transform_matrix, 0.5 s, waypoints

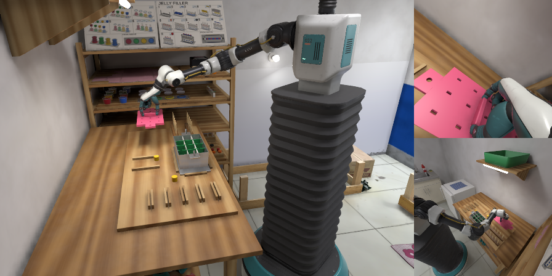R 394 -690 167, 0 0 -100, 83 -55 0, 36, tips 15 11 124, 15 80 125, 6 45 63, -10 41 57, -21 41 51. Base. Camera 1171 526 630, -64 -66 -39, -71 70 -2
matrix: 0.552 0.834 -0.001 0.394 0.834 -0.552 -0.003 -0.690 -0.003 0.001 -1.000 0.167; gripper: 0.036; thumb: 0.015 0.011 0.124; index: 0.015 0.080 0.125; middle: 0.006 0.045 0.063; ring: -0.010 0.041 0.057; little: -0.021 0.041 0.051
base: 0.000 0.000 0.000

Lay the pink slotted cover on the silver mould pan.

matrix: 0.551 0.834 -0.001 0.409 0.834 -0.551 0.001 -0.566 0.001 -0.002 -1.000 0.174; gripper: 0.021; thumb: 0.017 0.036 0.120; index: 0.018 0.055 0.120; middle: 0.006 0.044 0.064; ring: -0.010 0.042 0.056
